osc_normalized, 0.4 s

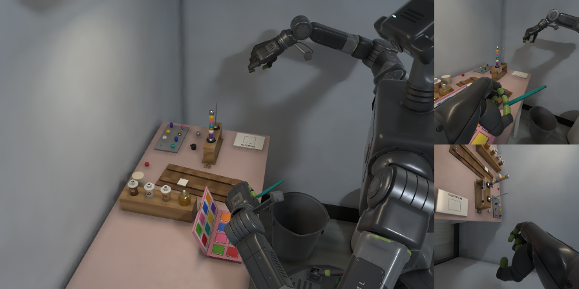R 499 -441 224, 41 -30 -86, 60 80 1, 23, tips 16 20 106, 17 73 107, 6 44 74, -10 40 66, -22 39 60. L 342 79 85, -26 -67 -70, -77 58 -27, 0, tips 18 -37 106, 20 -54 108, 7 -45 62, -10 -43 56, -22 -42 51. Base. Camera 204 805 824, 27 -75 -60, -93 -36 3

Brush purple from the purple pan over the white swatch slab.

[0.002, 0.002, -0.008, 0.005, 0.008, 0.001, 0.52, 0.000, 0.000, 0.000, 0.000, 0.000, 0.000, 0.000, 0.000, 0.000, 0.000, 0.000, 0.000, 0.000, 0.000, 0.000, 0.003, 0.001, 0.002, -0.003, 0.006, 0.000, 1.00, 0.006, -0.001, 0.006, 0.000, 0.000, 0.000, 0.000, 0.000, 0.000, 0.000, 0.000, 0.000, 0.000, 0.000, 0.000, 0.000, 0.000, 0.000]
